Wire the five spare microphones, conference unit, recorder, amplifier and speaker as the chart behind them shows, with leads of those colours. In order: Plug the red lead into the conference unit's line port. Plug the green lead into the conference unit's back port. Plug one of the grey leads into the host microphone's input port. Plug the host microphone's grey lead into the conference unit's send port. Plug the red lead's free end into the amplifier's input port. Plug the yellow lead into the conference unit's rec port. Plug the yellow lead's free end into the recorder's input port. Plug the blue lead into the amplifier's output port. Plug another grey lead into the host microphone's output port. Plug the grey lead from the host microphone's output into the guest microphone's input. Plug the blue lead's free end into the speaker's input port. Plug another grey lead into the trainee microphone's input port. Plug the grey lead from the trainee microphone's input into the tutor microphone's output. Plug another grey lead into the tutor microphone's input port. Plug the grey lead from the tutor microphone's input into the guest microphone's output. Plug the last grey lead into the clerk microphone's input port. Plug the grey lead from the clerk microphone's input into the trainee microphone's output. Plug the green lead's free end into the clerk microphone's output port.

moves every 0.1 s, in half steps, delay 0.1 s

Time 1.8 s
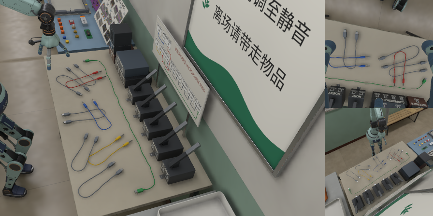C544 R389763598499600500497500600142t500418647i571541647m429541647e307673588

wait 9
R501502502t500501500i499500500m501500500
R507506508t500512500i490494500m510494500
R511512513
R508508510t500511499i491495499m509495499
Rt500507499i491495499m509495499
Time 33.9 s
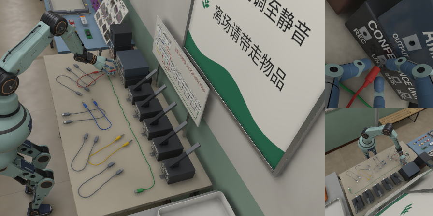C544 R461831675577557528556460427030t500477646i519511646m480512646e391722616

R486518492506498480500
R476520490506496476500
R472512490506496478500
R480506494506498486500
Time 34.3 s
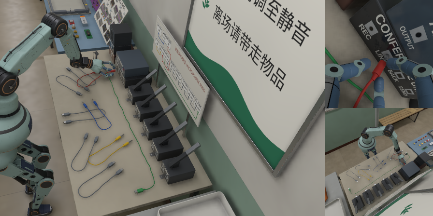C544 R456834673584543532551455427031t500477647i520511646m480512646e390728620

hold
hold
R500500498
Rt500504500i496498500m504498500
R502502496t500504498i495498498m505497498
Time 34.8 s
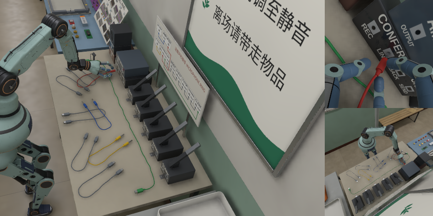C544 R456834673585541533550455426031t500477647i520511646m480512646e390729620

R504504492t500505500i497498500m503498500
Rt500505500i497498500m503498500
Rt500503501i498499501
Rt500504500i497498500m503498500
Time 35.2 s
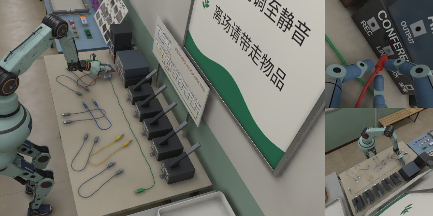C544 R456835672585541533550455426020t500483646i516509646m484509646e391729620

Rt500505500i496498500m504498500
Rt500505500m504498500
Rt500505500i496498500m504498500
Rt500499500i501500500m504498500
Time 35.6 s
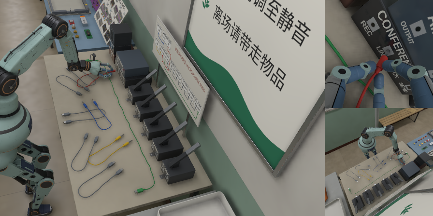C544 R456835672585541533550455426012t500487647i513508646m488507646e391729620

Ri501500500m504498500
Rm504498500
Rt500501500i499500500m500499500
Rt500506498i494496497m505497497
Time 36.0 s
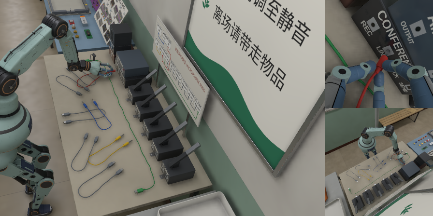C544 R456835672585541533550455426011t500486647i513508647m491505647e391729620

Rt500507497i492496496m506496496
R504496504m507496496
R506494508t500506497i493496497m507496496
R510494510t500507497i492495496m508495495
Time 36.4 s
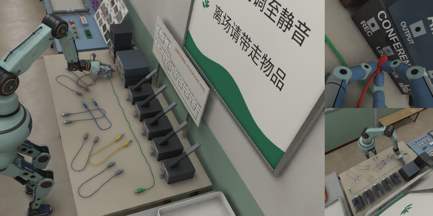C544 R456834672585541533550455426007t500488646i511507646m492505646e391728620

R518494510
R524494510t500505498i495496497m506497497
R526496512
R524496512
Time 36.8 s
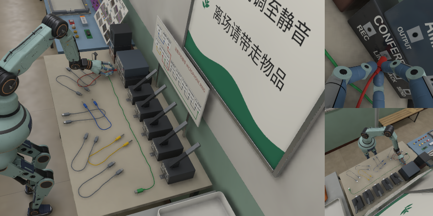C544 R459833674585541533550455426007t500488646i511507646m491504645e391729619

R526498512500500498500
R520498510
hold
hold
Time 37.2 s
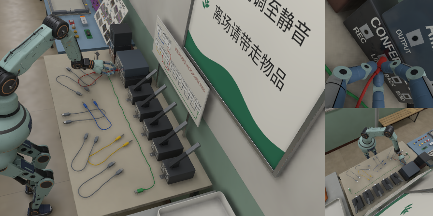C544 R461833675585541532550454427007t500488646i510507645m491504646e392729619

R502498502t500504498i496497498m505498498
R496498500t500501499i499499499m502499499
R490496498t500499500i501501500m499500500
R484492496t500497500i503502500m497501500
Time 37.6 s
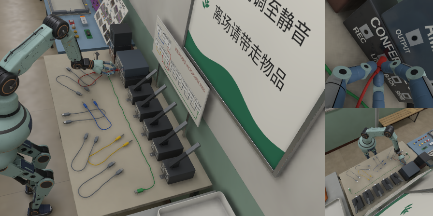C544 R460833675585541532550454426008t500487646i510507645m491504646e392729619

R474482492t500495500i505503500m496502500
R462474492t500490500i509504501m489507500
R436468506500500502500
R410472524498500506500t500494500i506503501m493505500
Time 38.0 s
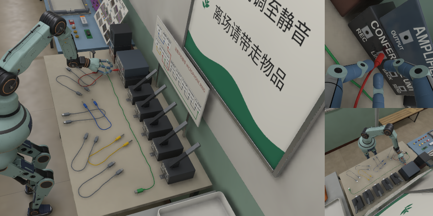C544 R451828674585541533550455426026t500479646i518510646m482510646e386722619

R398482541496498508500
R398492553496498508500
R402498558496498510500
R400498561496498510500
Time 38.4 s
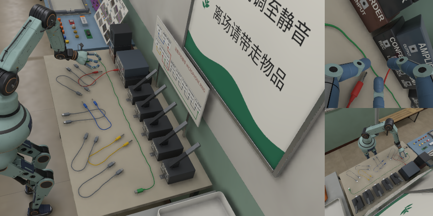C544 R429825684582547533554456428032t500476646i521512646m479511646e373718624

R400498561496498510500
R402502559496496510500
R416516554498496508500
R436528548498498506500
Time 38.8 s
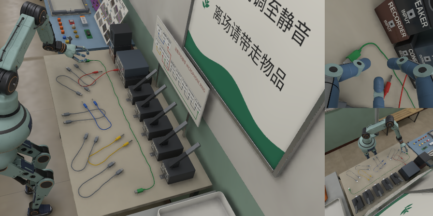C544 R410826696578553533558457431032t500476646i521512646m479511646e364719627

R468534532m500500501
R494530514
R504516502
R502504500
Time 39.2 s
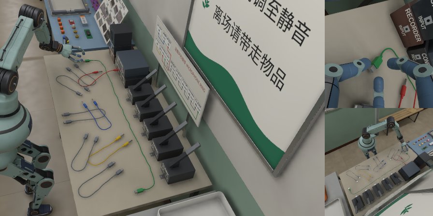C544 R405833701577554533559458431032t500476646i521512646m479512647e359726632

hold
hold
R516506502
R532510504
R538512506
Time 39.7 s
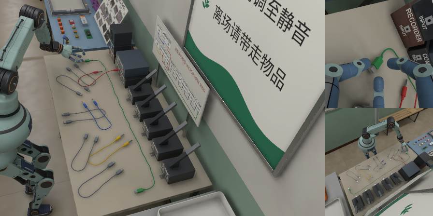C544 R407833701577554533559458431032t500476646i521512646m479512647e361727633

R536512504i500499500m502499499
R520516502t500504499i495497498m506497498
R506520500t500500501i500499500m501500500
R500518500t500505499i494497498m506497498
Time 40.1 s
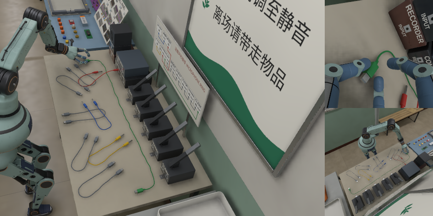C544 R413836702577555533559458431030t500477646i520511646m481511646e364729633

R500512500t500499501i501501501m499501501
R500508500t500499500
R500506500t500497501i502501501m497502501
Rt500502501i497498501m502498501
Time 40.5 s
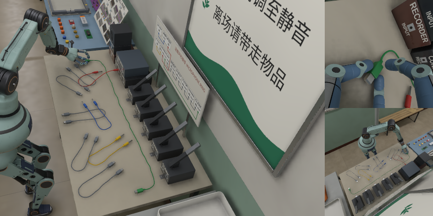C544 R413838702577554533559458431024t500481645i519511646m484510646e364731634

hold
Rt500502501i496498500m503497501
Rt500501501i495497500m501498500
Rt500498501i495497500m499499500
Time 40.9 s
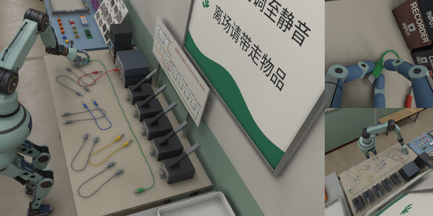C544 R413839702577554533559458431018t500484646i515509647m486510647e364732634

Ri495497500
Rt500501500i498499499m502497499
Rt500505498i494496496m508494496
Rt500510495i489493492m514490492
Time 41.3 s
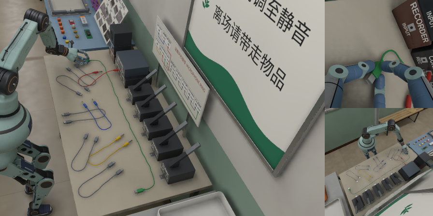C544 R413839702577554533559458431013t500484646i510506646m487510647e364732634

Rt500512494i486492491m517489490
Ri490495494m514488491
Ri492496495
Rm514487491
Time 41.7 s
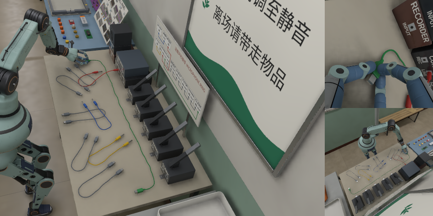C544 R413839702577554533559458431008t500486645i505503643m488510646e364732634

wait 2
R502482496
R506460490500496500500
R518436474500486500500t500507497i498499499m509489494
R532422454500474500500
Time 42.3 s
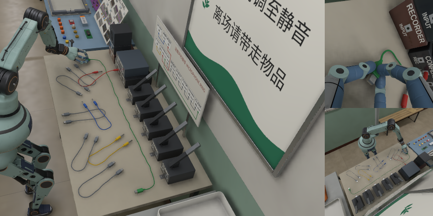C544 R414833701576554535561458433007t500486645i504502642m489510646e365724629

R542420440500464500500t500508497m509488493
R544428432500460500500t500510496i496498498m511488492
R542444432498462500500t500511495i495497497m513487491
R540460436498464500500t500512494i494497496m513486490
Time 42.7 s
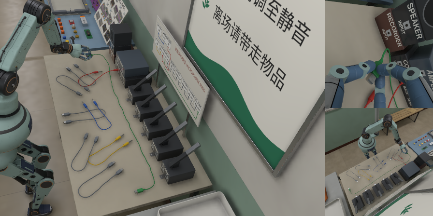C544 R421818690566554552575458448007t500485646i504502642m488509646e373708616

R538478440500466498500
R536488440500468498500
R534496442500468500500
R532500442498468500500
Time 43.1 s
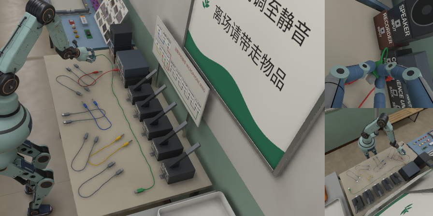C544 R429812675549554569586458472007t500485646i504502642m488509646e384699598

R532502444498468500500
R530502444500468500500i496497497m513485490
R532502444500468500500
R532502444500468500500
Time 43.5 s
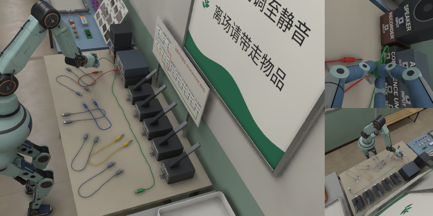C544 R435812663531554578591458493007t500485646i504502642m488509646e393698588

R534502442500466500500
R534504438498464500500
R538510432498460498500
R540518426500456498500i497498498m513485490
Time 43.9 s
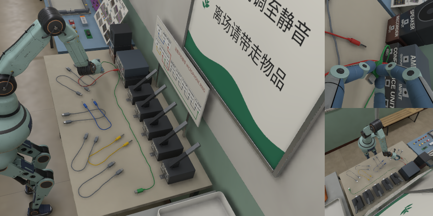C544 R441813650510554583589458516007t500485646i504502642m488509646e403701578

R542534418500454500500
R542548412498452500500
R540560412498452500500
R536566418498456500500
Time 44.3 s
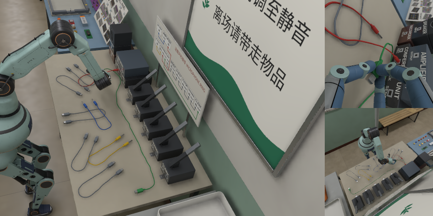C544 R450821632481554582578458546007t500485646i504502642m488509646e417715569

R532570428498462500500
R524568444498472500500i498498499m513484489
R514554468500486500500t500510495i501500501m510485492
R504536488t500506497i502501502m507492495
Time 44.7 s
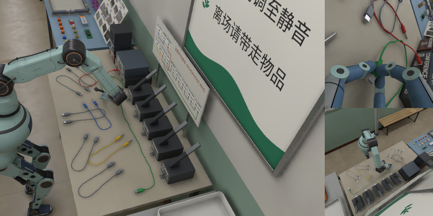C544 R455835617461554575565458564007t500485646i504502642m488509646e427733564

R500518498t500502499i501500500m502497498
Rt500499500i500500499m499501500
Rt500496500i501501499m498501500
Rt500494501i504502500m496501500
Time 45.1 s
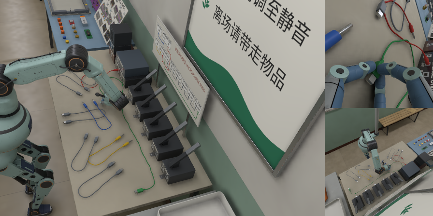C544 R455838617461554575564458564009t500486645i505502642m486511647e428734564

Rt500491501i511506502m495500499
Rt500490502i511507504m494500500
Rt500488502i509506503m494500500
Rt500488504i505504503m494499501
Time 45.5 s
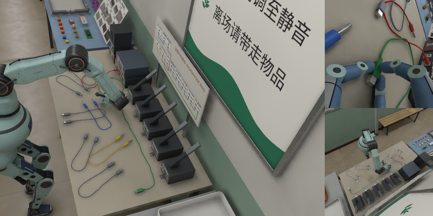C544 R455838617461554575564458564020t500483644i514508645m484512646e428734564

Rt500488504i503502501m494499501
Rt500490504
Rt500498501i496498498m502497499
Rt500503500i491495496m507494497
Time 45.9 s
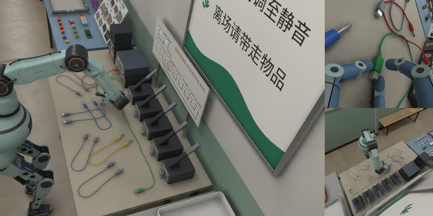C544 R455838617461554575564458564025t500481644i518511646m482511645e428734564

Rt500505498i488493494m511492495
Rt500504499i492495496m508494496
Rt500499501i499499501m501499500
Rt500494503i508504505m492503504
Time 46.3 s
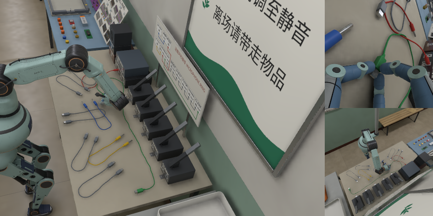C544 R455838616461554575564458564008t500485643i507504641m490507643e428734564

hold
R500502502
Ri505503501m496502501
hold
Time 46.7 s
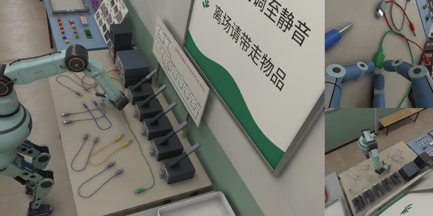C544 R455838616461554575564458564018t500484644i515509646m486509645e428734564

hold
hold
hold
hold
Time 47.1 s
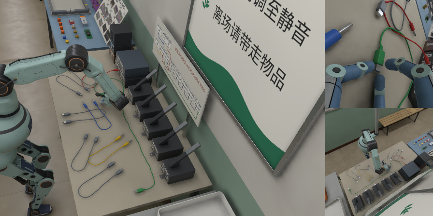C544 R455838616461554575564458564021t500484644i518510646m485510645e428734564

R498500502
R496484506m496500501
R494468510500506500500t500494502i501501500m496501501
R490470514500526500500t500496501i502502500m497501501
R486480516500544500500m497502501
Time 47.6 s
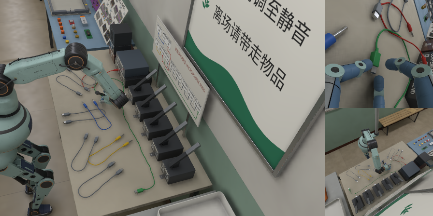C544 R455834618465554576567458561027t500478646i519511646m481511646e425728564

R486490514502556500500
R490496510502560500500i501500500
R490498508500560500500
R490498508500560500500
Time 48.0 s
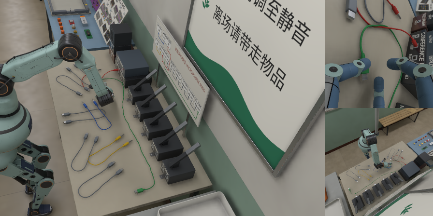C544 R453832621499554584586458528032t500476646i520512646m479512647e419717565

R490500508502558500500
R492500508502556500500
R494498508500554500500
R494498510500554500500
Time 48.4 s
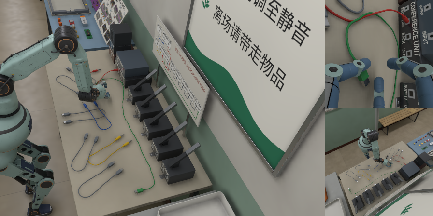C544 R452832622534554577590458490032t500476646i520512646m479512647e414712572

R494500510502552500500
R494500512502552500500
R494500512500554500500
R496498512500554500500
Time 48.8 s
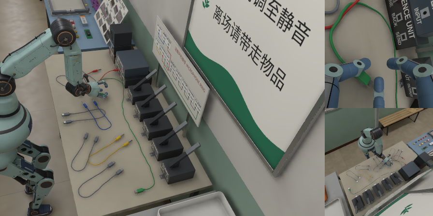C544 R452832623560555558580459456032t500476646i520512646m479512647e408711585

R496498514502554498500
R496500514502554498500
R496500514500554500500
R496498516500556500500
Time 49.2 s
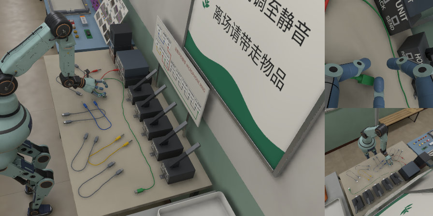C544 R451832624578555530557458429032t500476646i520512646m479512647e399711599

R496498516502556500500
R496500516502556500500
R498500516500558500500
R498500518500560498500
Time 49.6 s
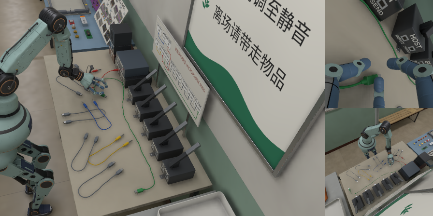C544 R450832625584555501529458414032t500476646i520512646m479512647e392713607

R498500518500562498500
R500500518502562500500
R500502516502558500500
R498502512500552500500
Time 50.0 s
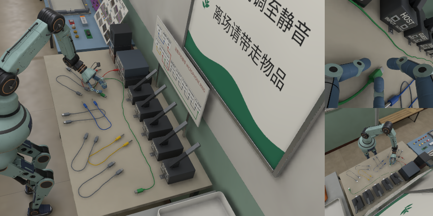C544 R450832628574554460482458411032t500476646i520512646m479512647e389722617

R498502508500536500500
R498500506500522500500
R500500502500510500500
hold
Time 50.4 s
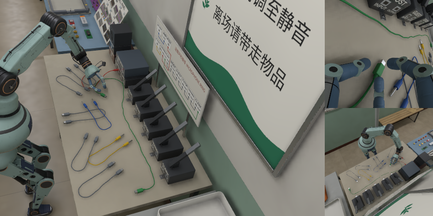C544 R449833629562554444462458418032t500476646i520512646m479512647e389727620

hold
hold
R498504486500490500500
R498508470500480500500
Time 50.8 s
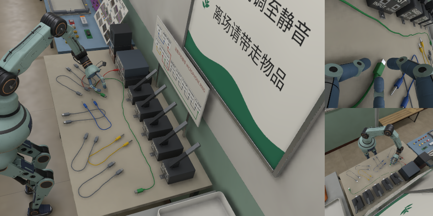C544 R449833629563554444462458417032t500476646i520512646m479512647e389727620

R496510462500476500500
R496510464500478500500
R500516476500486500500
R506520490t500505500i496498500m505497500
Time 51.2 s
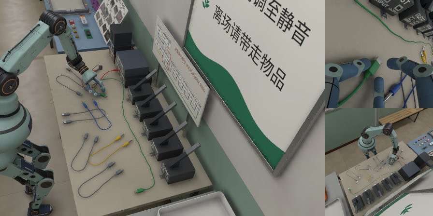C544 R448835621571554455476458412032t500476646i520512646m479512647e390722616

R504520498t500511500i490495500m511494500
R502512500t500511500i490495500
R500506500t500502499i497498499m503497498
R500506500t500506497i492495495m509492494
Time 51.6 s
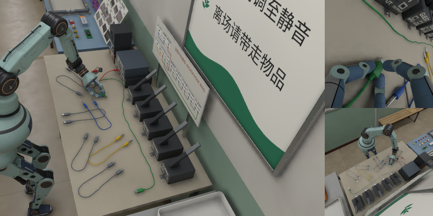C544 R449838621571554456477458412015t500485647i512508647m487510648e391724617

Rt500511493i487492490m516488488
Rt500512494i486492491m517487489
Rt500512494i490494494m516486489
Rm515485489
